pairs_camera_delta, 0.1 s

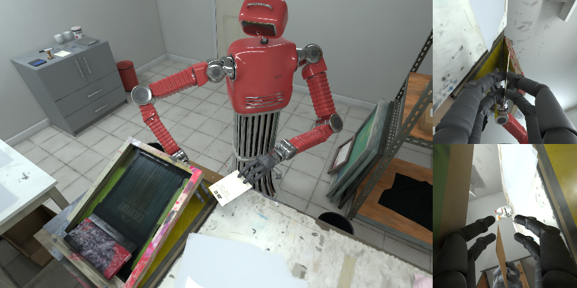R -52 215 999, 53 64 -56, 20 54 82, 32, tips 18 -24 146, 18 24 147, -18 24 147, -18 -25 147. L 112 147 1004, -83 52 -21, -15 -57 -81, 0, tips 18 8 146, 18 -3 146, -18 -6 146, -18 6 146. Camera 946, -5 -73 -68

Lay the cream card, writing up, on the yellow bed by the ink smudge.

R: position x=+1 y=-2 z=-3 rotation rx=+0.2 ry=-0.4 rz=+0.0 grip=+1 thumb thumb_x=+0 thumb_y=+0 thumb_z=+1 index index_x=+0 index_y=-3 index_z=+0 middle middle_x=+0 middle_y=-2 middle_z=+0 ring ring_x=+0 ring_y=+2 ring_z=+0 | L: position x=-3 y=+2 z=-1 thumb thumb_x=+0 thumb_y=-17 thumb_z=-9 index index_x=+0 index_y=+24 index_z=-15 middle middle_x=+0 middle_y=+25 middle_z=-15 ring ring_x=+0 ring_y=-28 ring_z=-16
